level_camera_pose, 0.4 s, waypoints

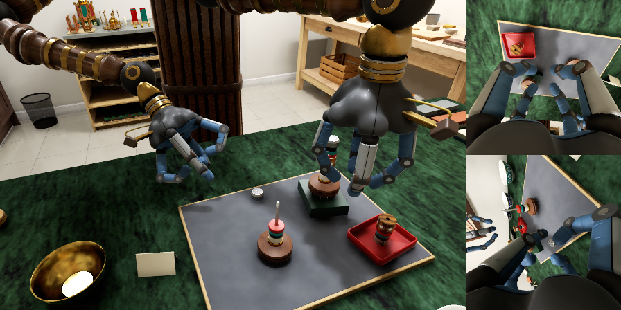R -70 404 537, 57 62 -54, 13 58 80, 15, tips 0 0 178, 35 0 132, 0 34 132, -34 0 132. L 205 325 417, 0 100 0, -31 0 -95, 44, tips 0 32 179, 31 0 179, 0 -32 178, -32 0 179. Base. Camera 527, -2 55 83, 100 3 0
R482601384557562446513558580015t500500500i500500500m500500500r500500500 L551581354500600500469500405044t500500500i500500500m500500500r500500500 B500500500

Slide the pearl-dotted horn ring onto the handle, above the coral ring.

R483601384557562446512559580014 L574590357500600500469500405044r501500499
